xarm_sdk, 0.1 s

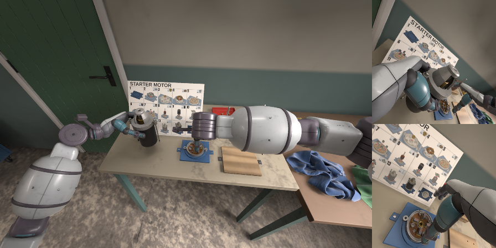R 668 -13 92, 10 -2 -99, 99 -8 10, 119, tips 22 -12 152, 34 129 154, 9 129 155. L 628 234 180, 3 -95 -30, -100 -5 8, 77, tips 13 -11 153, 32 -106 155, 8 -110 155. Base. Camera 208 9 610, 72 7 -69, 9 -100 0
right.set_servo_cartesian([668.3, -12.6, 92.5, 174.0, 0.5, 85.4])
right.set_gripper_position(850)
right.move_thumb(21.6, -12.2, 152.3)
right.move_index(33.7, 129.1, 153.9)
right.move_middle(8.8, 129.2, 154.5)
left.set_servo_cartesian([628.1, 234.3, 179.6, 165.0, -72.1, -72.8])
left.set_gripper_position(548)
left.move_thumb(12.5, -10.9, 152.8)
left.move_index(32.2, -106.4, 154.7)
left.move_middle(7.9, -109.5, 155.1)
base.move(0.0, 0.0, 0.0)

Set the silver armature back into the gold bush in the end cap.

right.set_servo_cartesian([691.6, -27.7, 111.5, 174.9, -1.9, 87.9])
right.set_gripper_position(727)
right.move_thumb(21.6, -1.2, 153.3)
right.move_index(33.7, 119.1, 154.9)
right.move_middle(8.8, 119.2, 154.5)
left.set_servo_cartesian([626.9, 234.5, 184.2, 165.6, -72.0, -73.3])
left.set_gripper_position(444)
left.move_thumb(24.6, -56.9, 144.4)
left.move_index(31.5, -82.4, 152.6)
left.move_middle(8.1, -83.5, 150.2)
base.move(0.2, 0.1, 0.0)
